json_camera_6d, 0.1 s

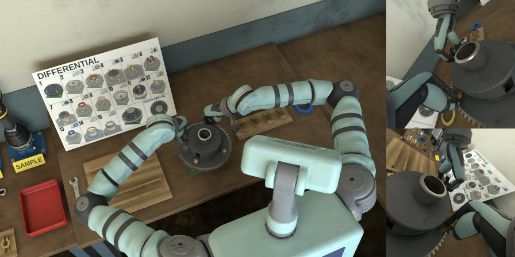R 63 -16 1280, 1 52 86, -92 -34 22, 0, tips 8 39 102, 14 48 105, 5 37 63. L -38 22 1262, 2 52 85, -40 78 -47, 0, tips 13 -30 104, 14 -44 103, 5 -36 63. Base. Camera 1180, -1 -52 -85
{"right": {"position": [0.063, -0.016, 1.280], "rotation": [-0.400, 0.786, -0.471, -0.916, -0.337, 0.217], "gripper": 0.000, "thumb": [0.008, 0.039, 0.102], "index": [0.014, 0.048, 0.105], "middle": [0.005, 0.037, 0.063]}, "left": {"position": [-0.038, 0.022, 1.262], "rotation": [0.914, 0.333, -0.230, -0.404, 0.784, -0.471], "gripper": 0.000, "thumb": [0.013, -0.030, 0.104], "index": [0.014, -0.044, 0.103], "middle": [0.005, -0.036, 0.063]}, "base": [0.000, 0.000, 0.000]}

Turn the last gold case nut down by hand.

{"right": {"position": [0.083, -0.008, 1.275], "rotation": [-0.399, 0.784, -0.475, -0.917, -0.335, 0.217], "gripper": 0.001, "thumb": [0.013, 0.028, 0.105], "index": [0.013, 0.047, 0.106], "middle": [0.005, 0.037, 0.063]}, "left": {"position": [-0.028, 0.008, 1.270], "rotation": [0.914, 0.336, -0.227, -0.405, 0.784, -0.472], "gripper": 0.000, "thumb": [0.013, -0.030, 0.104], "index": [0.013, -0.050, 0.106], "middle": [0.005, -0.036, 0.063]}, "base": [0.000, 0.000, -0.001]}
